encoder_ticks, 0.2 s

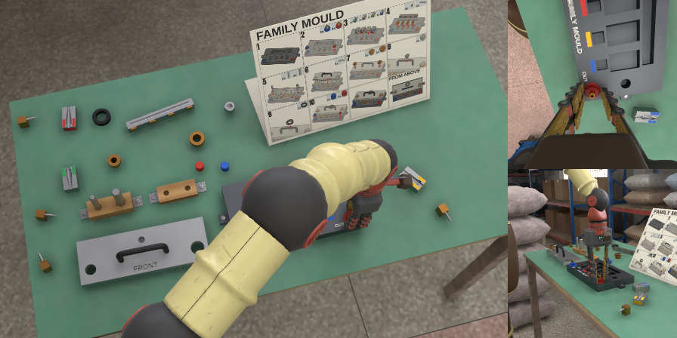R joints 75 37 30 76 0 36 -139, 194 -620 55, 0 0 -100, 90 -44 0, 34. Torso joints 284. Base. Camera -99 -149 1433, 33 -23 -91, -56 -83 1
2903,2467,2392,2916,2043,2461,472,34,284,0,0,2048

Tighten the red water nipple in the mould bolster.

2903,2467,2393,2916,2043,2461,461,14,284,0,0,2048
